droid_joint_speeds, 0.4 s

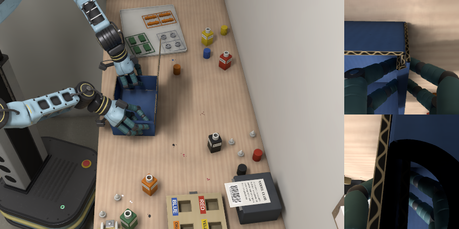R joints 36 21 -87 80 -19 -48 -6, 520 -21 869, 78 20 -60, -29 96 -6, 8, tips 18 -13 131, 19 11 131, -19 12 131, -19 -14 131. L joints 8 28 -44 101 7 -77 -27, 424 167 856, 33 9 -94, -28 96 0, 3, tips 19 11 127, 19 -9 126, -19 -9 128, -19 10 128. Torso joints 864. Base. Camera 869 -771 1903, -20 61 -77, 95 31 0

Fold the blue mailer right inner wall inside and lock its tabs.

[0.00, 0.00, 0.00, 0.00, 0.00, 0.00, 0.00, 1.00, 0.000, 0.007, -0.004, 0.000, -0.013, -0.006, 0.000, -0.017, -0.007, 0.000, 0.013, -0.007, 0.00, 0.00, 0.00, 0.00, 0.00, 0.00, 0.00, 1.00, 0.000, 0.000, 0.000, 0.000, 0.000, 0.000, 0.000, 0.000, 0.000, 0.000, 0.000, 0.000, 0.000, 0.000, 0.000, 0.000]
